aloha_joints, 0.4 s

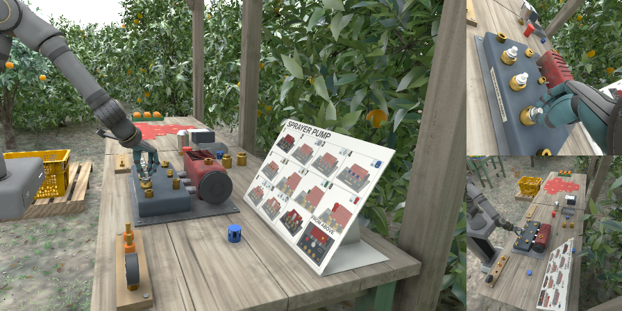R joints -4 21 -15 123 79 28 -108, 476 1 108, 0 0 -100, 87 49 0, 11, tips 14 26 105, 20 50 105, 6 50 105. Torso joints 587. Base. Camera 403 -913 412, 35 90 -27, 94 -35 3
[-0.061, 0.359, -0.265, 2.145, 1.375, 0.485, -1.890, 0.13, 0.014, 0.026, 0.105, 0.020, 0.050, 0.105, 0.006, 0.050, 0.105, 0.587, 0.000, 0.000, 0.000]

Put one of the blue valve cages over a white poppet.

[-0.166, 0.271, -0.402, 2.045, 1.026, 0.440, -1.325, 0.59, 0.013, 0.009, 0.105, 0.020, 0.069, 0.106, 0.006, 0.069, 0.105, 0.587, 0.000, 0.000, 0.000]
